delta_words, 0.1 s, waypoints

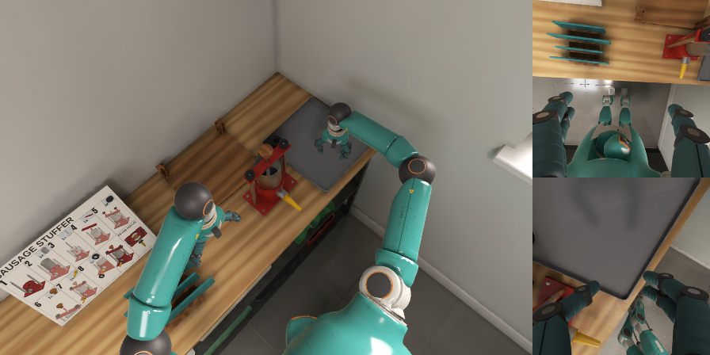R 180 1147 700, 0 100 1, 97 0 -23, 59, tips 0 -39 145, 12 38 146, -12 38 146. L -174 850 278, 0 100 0, 69 0 72, 126, tips 0 75 145, 12 -74 147, -12 -74 147. Base. Camera 2076, -5 88 46, 100 6 0

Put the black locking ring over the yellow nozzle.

R right 0 tipaway 0 open 1t500500500i500500500m500500500 L right 0 tipaway 0 B504487518
